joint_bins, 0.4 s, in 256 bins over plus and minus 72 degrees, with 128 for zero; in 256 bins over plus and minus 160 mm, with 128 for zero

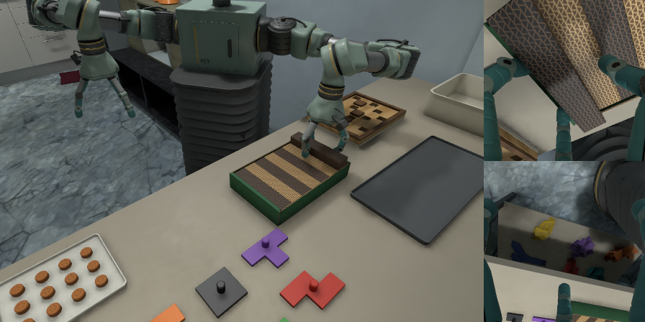R joints 109 41 -91 107 -113 118 72, 459 -187 972, 0 0 -100, -71 71 0, 142, tips 0 -82 146, 71 41 146, -71 41 147. L joints 76 77 -64 121 -128 121 -31, 385 386 888, 7 -5 -100, 82 -56 8, 77, tips 0 48 147, 38 -25 146, -39 -24 146. Torso joints 251. Base. Camera 1089 375 1364, -76 -22 -61, -27 96 -1

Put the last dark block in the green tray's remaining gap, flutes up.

128 128 128 128 128 128 128 255 128 128 128 128 128 128 128 128 128 135 125 125 125 124 140 122 178 128 128 128 133 127 128 124 126 128 128 128 128 128
